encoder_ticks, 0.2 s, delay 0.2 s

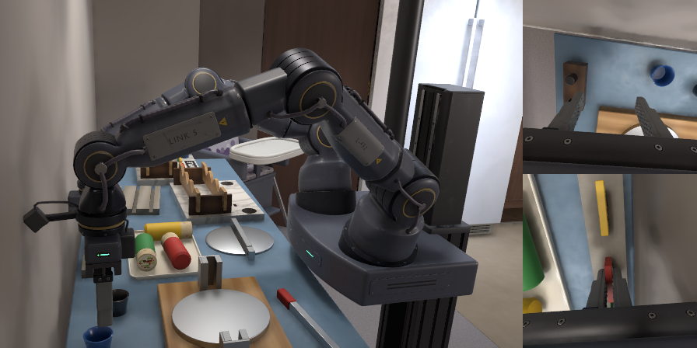R joints 4 68 6 52 -29 62 -78, 648 -206 46, 1 0 -100, 100 0 1, 7. L joints 7 50 -3 58 -19 70 0, 614 320 172, 0 0 -100, 5 -100 0, 69. Torso joints 574. Base. Camera 592 1028 590, -27 -92 -29, -96 27 6
2097,2825,2119,2638,1714,2754,1165,7,2126,2611,2014,2705,1836,2847,2046,69,574,0,0,2048

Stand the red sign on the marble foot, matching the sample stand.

2090,2689,2128,2735,1725,2798,1161,0,2126,2611,2014,2706,1836,2847,2046,69,574,0,0,2048
